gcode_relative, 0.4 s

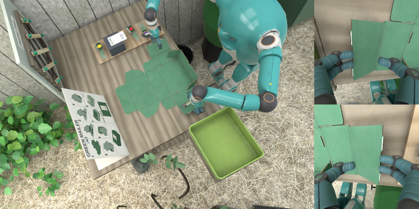R 503 -242 46, 0 16 -99, -3 -99 -16, 47, tips 0 -31 130, 12 33 132, -12 33 132. L 520 250 46, 1 -15 -99, -2 -99 15, 48, tips 0 32 130, 12 -33 131, -12 -33 132. Base. Camera 817 658 1254, -9 -39 -92, -89 45 -11

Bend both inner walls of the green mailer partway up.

T1 G91 G1 X0.7 Y30.4 Z24.0 A0.8 B0.0 C0.0 S35.6
T1 M100 (index) 0.0 -1.5 -1.0
T1 M100 (middle) 0.0 -1.5 -1.1
T2 G91 G1 X-0.8 Y-31.6 Z24.0 A-1.2 B0.3 C0.3 S36.2
T2 M100 (index) 0.0 1.1 -0.5
T2 M100 (middle) 0.0 2.0 -1.3
